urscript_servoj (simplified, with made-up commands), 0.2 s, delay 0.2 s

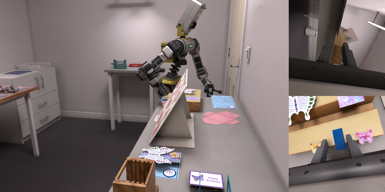R joints -45 24 82 108 -93 96 -58, 136 -550 77, 57 17 -81, 25 -97 -3, 44. L joints 15 14 -65 88 -38 14 -33, 334 -167 -1, 29 -96 0, 0 0 100, 26. Torso joints 404. Base. Camera 757 -1913 488, -48 83 -28, 87 49 -2
right: servoj([-0.7824, 0.4160, 1.4293, 1.8865, -1.6277, 1.6818, -1.0102])
right: rq_move(154)
left: servoj([0.2589, 0.2475, -1.1309, 1.5420, -0.6672, 0.2497, -0.5792])
left: rq_move(194)
set_torso([0.404])
set_base([0.000, 0.000, 0.0000])

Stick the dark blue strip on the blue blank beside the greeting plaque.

right: servoj([-0.7891, 0.3951, 1.4465, 1.8657, -1.6251, 1.6732, -1.0878])
set_base([0.000, 0.000, -0.0002])
